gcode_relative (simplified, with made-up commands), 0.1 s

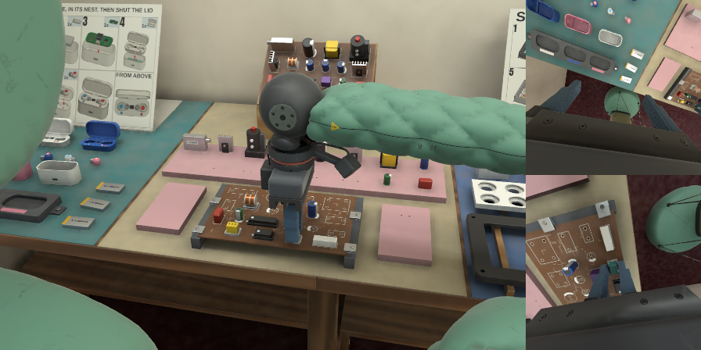R 577 -164 868, 0 0 -100, -99 13 0, 19. L 680 293 1086, 0 0 -100, 0 -100 0, 110. Camera -57 -213 1350, 85 12 -52, 12 -99 -4

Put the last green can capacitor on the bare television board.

T1 G91 G1 X0.0 Y-0.1 Z3.4
